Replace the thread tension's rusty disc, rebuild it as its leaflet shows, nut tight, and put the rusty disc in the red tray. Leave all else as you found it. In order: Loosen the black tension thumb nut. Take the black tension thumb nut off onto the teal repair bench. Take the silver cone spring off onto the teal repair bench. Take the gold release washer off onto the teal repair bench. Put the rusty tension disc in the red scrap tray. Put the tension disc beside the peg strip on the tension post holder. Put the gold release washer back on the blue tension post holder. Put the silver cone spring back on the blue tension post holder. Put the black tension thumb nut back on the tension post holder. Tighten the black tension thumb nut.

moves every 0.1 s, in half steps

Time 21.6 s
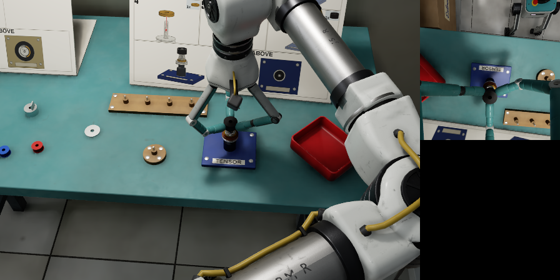C553 R507676385500600500408500540019t500484666i514509667m486508666e551615309

R498494499500358500500
R498494499500354500500
R498494499500352500500e501498498
R498494499500352500500
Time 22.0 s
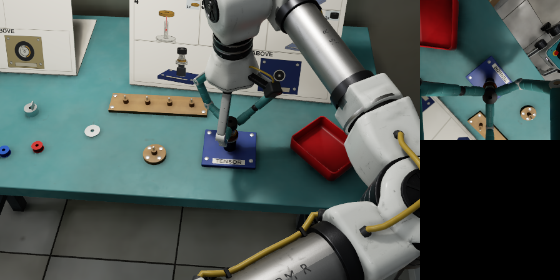C553 R507676385500600500408500461019t500484666i514509667m486508666e551616309

R498494499500352500500
R498494499500354500500
R498494499500354500500
R498494499500354500500
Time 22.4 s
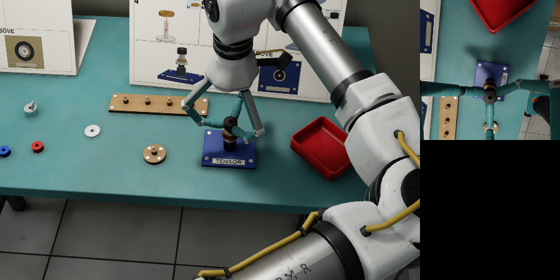C553 R507676385500600500467500406019t500484666i513509667m486508667e551616309

R496494498500352500500e500496500
R496494498500352500500
R496494498500352500500
R496494498500352500500
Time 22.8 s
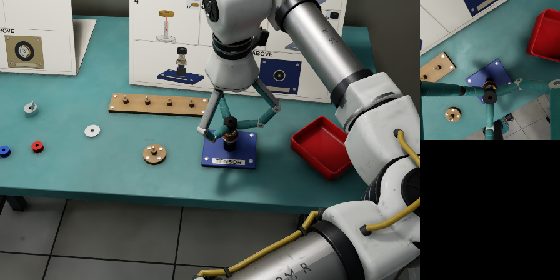C553 R507676385500600500548499412019t500484666i513509667m486508667e551615309

R496494498500352500500i490492494m512495494
R496494498500352500500
R496494498500352500500e501498498
R498494499500354500500
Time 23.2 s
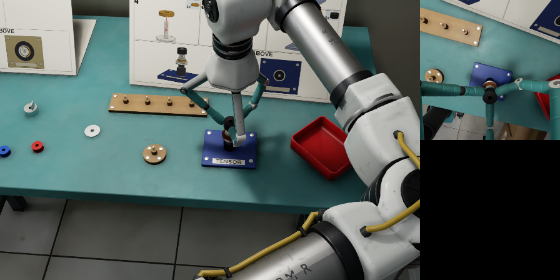C553 R507676385500600500597500477019t500484666i513509667m486508667e551616309

R498494499500354500500
R498496499500354500500
R496494498500352500500
R497494496500352500500
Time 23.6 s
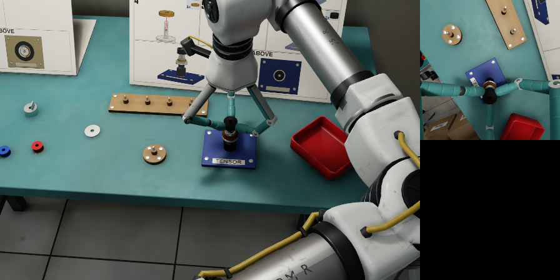C553 R507676386500600500582500557019t500484666i513509667m486508667e551616309

R497494496498352499500e500498500
R499494497498352499500
R498494499498360499500t500506497i492494495m509496495
R498494499500402500500t500502499i497498498m503499498
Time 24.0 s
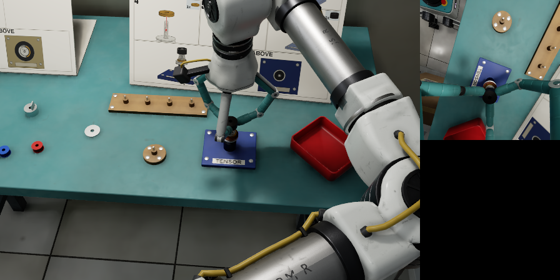C553 R507676385500600500513500599019t500484666i513508667m486508667e551616309

R498496499500458500500t500499500i500501500m499500500
R497496496500532500500i501501500m499501500
R497496496500588500500t500499499i501501500m498501500
R497496496500626500500t500498500i502501500m498501500e500498500
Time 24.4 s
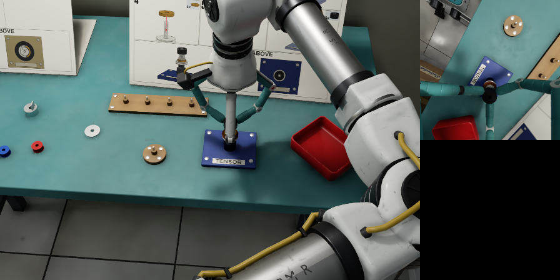C553 R507675385500600500512500599023t500482667i515510668m484509667e551616309

R499498497500640500500t500498500m498501500
R498498499500646500500i503501500
R498498499500646500500m499501500
R498496499500646500500t500499501e501498498
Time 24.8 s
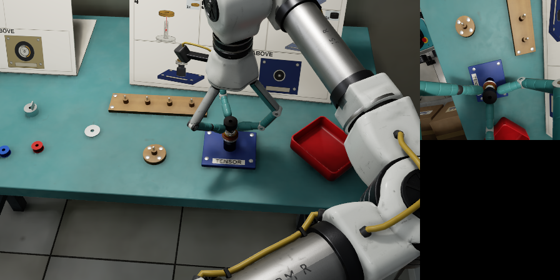C553 R507675386500600500580500560028t500480667i518511668m482510667e551616309

R497496496500646500500
R497496496500646500500
R497498496500646500500
R499498497501646498500
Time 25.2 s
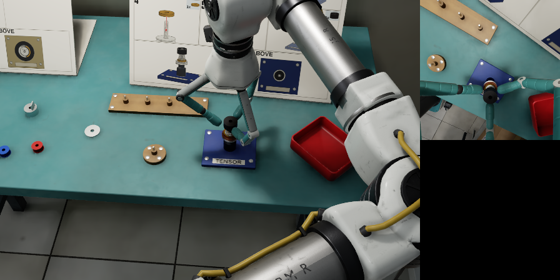C553 R507675385500600499598500482029t500479668i518511668m482510667e551616309

R498498499501646498500e501496498
R498496499501646498500
R496496498502646501500
R499498497500646500500
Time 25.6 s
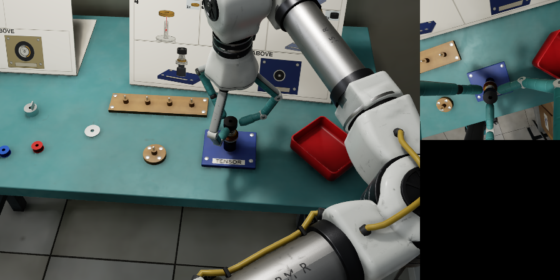C553 R507675386500600500553500415029t500479668i518511668m482510667e551615309

R499498497500646500500
R499498497500646500500
R497496496500646500500e501498498
R497496496501646498500
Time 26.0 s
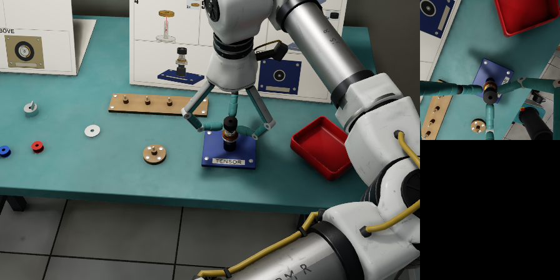C553 R507676385500600500473500404029t500479668i518511668m482510667e551616309

R497496496500646500500
R496498498500646500500
R498498499500646500500
R498496499500646500500e500498500
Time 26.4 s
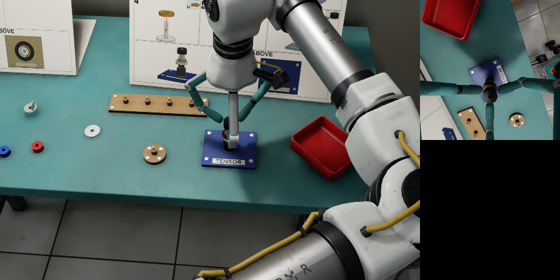C553 R507675385500600500411500455029t500479668i518511668m482510667e551616309

R499496497500646500500
R497496496500646500500
R499498497500638500500t500503500i497498500m502499500
R498498499500602500500t500505500i496497500m504498500
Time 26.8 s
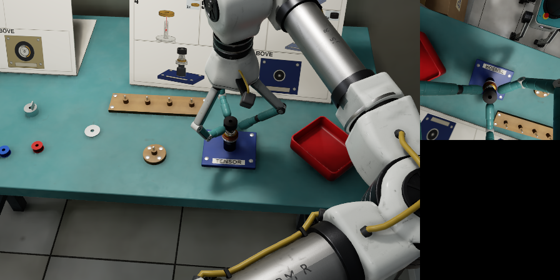C553 R507675385500600500406500535028t500480668i518510668m482510667e551615309

R498498499500560500500t500505500i496497500m504498500
Rt500505500i495497500m504498500
Rt500500499i500501500m501500500
Rt500504497i495498497m504498498
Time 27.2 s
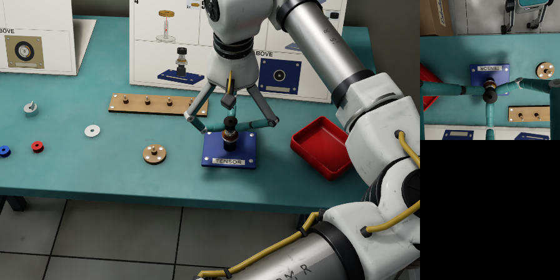C553 R507675385500600500419500558021t500483668i515508669m485509668e551616309

Rt500508495i491495494m508495495
Rt500511494i487493492m511493493
Rt500508496i490494495m509494495
R496496498500476500500t500506497i492495496m507496496
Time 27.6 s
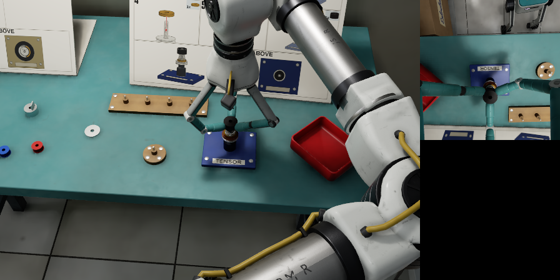C553 R507676385500600500419500558019t500484667i514508667m486508667e551616309

R496494498500432500500e501498498
R496496498500388500500
R496494498501364498500
R496496498501356498500t500507496i491494495m509496495
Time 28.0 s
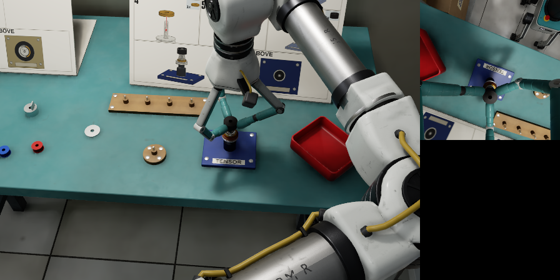C553 R507676385500600500401500512019t500484667i514508667m486508667e551615309

R496496498501354498500t500508496i490494494m510495495e500498500
R497496496500352500500t500509495i489493493m511494494
R497494496500352500500
R499494497500352500500
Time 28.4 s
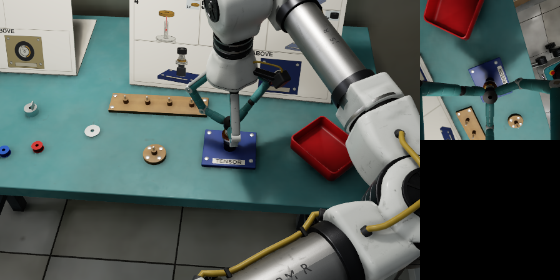C553 R507676385500600500424500435019t500484667i514508667m486508667e551615309

R499494497501352498500
R498494499501352498500e500498500
R499494497501352498500
R498494499500354500500
